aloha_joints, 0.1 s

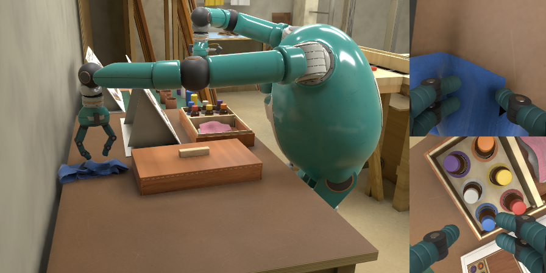R joints 107 58 -68 113 104 -95 -6, 412 -110 180, 0 -1 -100, 9 100 -1, 35, tips 0 -27 145, 12 25 146, -12 26 146. L joints 92 47 -70 35 -93 86 -137, 656 358 45, 3 2 -100, -81 -59 -3, 35, tips 0 27 145, 12 -25 147, -12 -25 146. Torso joints 454. Base. Camera 166 1400 502, 14 -93 -34, -99 -15 0
[1.613, 0.827, -1.213, 0.619, -1.618, 1.498, -2.384, 0.27, 0.000, 0.027, 0.145, 0.012, -0.025, 0.147, -0.012, -0.025, 0.146, 1.859, 1.019, -1.185, 1.974, 1.814, -1.657, -0.098, 0.28, 0.000, -0.027, 0.145, 0.012, 0.025, 0.146, -0.012, 0.026, 0.146, 0.454, 0.000, 0.000, 0.000]

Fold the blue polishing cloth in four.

[1.603, 0.800, -1.215, 0.578, -1.620, 1.478, -2.436, 0.28, 0.000, 0.027, 0.146, 0.012, -0.024, 0.147, -0.012, -0.026, 0.146, 1.860, 1.019, -1.185, 1.974, 1.814, -1.657, -0.097, 0.28, 0.000, -0.027, 0.146, 0.012, 0.026, 0.146, -0.012, 0.025, 0.146, 0.454, 0.000, 0.000, 0.000]
